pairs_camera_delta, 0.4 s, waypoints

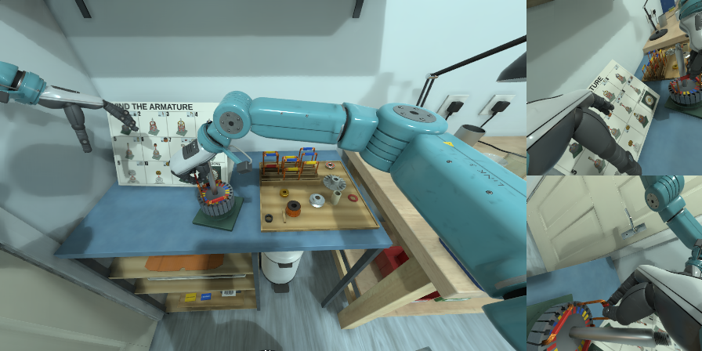R -177 12 455, -16 47 87, -95 17 -27, 0, tips 15 36 125, 17 50 125, 7 45 63. L -402 -103 466, 15 75 65, -57 60 -56, 96, tips 15 12 123, 21 -106 124, 4 -106 125. Base. Head -12 42. Camera 1302, 0 -74 -67

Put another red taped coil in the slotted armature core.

R: position x=+1 y=+1 z=+1 rotation rx=+0.0 ry=+0.1 rz=+1.4 thumb thumb_x=+2 thumb_y=+11 thumb_z=-4 index index_x=+1 index_y=-5 index_z=-2 middle middle_x=+0 middle_y=-1 middle_z=+0 | base forward=+0 left=+0 turn_left=+0.0
